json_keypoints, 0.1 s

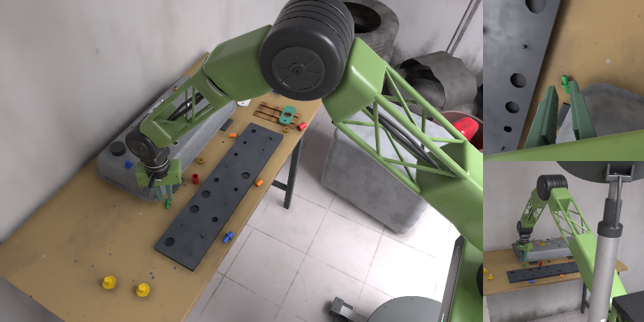R 930 171 50, -5 7 -100, 82 57 0, 17. Camera 459 570 933, 31 -55 -77, -87 -49 0
{"arm": {"points": [935.8, 163.2, 169.6, 914.8, 160.5, 50.0, 945.4, 181.9, 50.0]}}

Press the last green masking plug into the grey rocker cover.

{"arm": {"points": [935.2, 166.1, 156.7, 914.6, 162.9, 37.0, 945.2, 184.4, 37.0]}}
